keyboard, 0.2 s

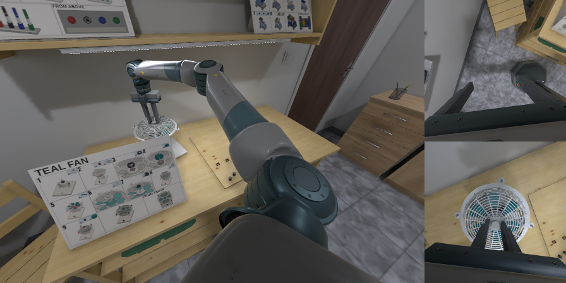R -318 415 663, 1 100 0, 100 -1 -8, 32. L -567 220 -341, 0 100 0, 56 0 83, 128. Base. Head -56 40. Camera 605, 0 64 76, 100 0 0

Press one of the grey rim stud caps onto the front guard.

R> d5 r13 s3
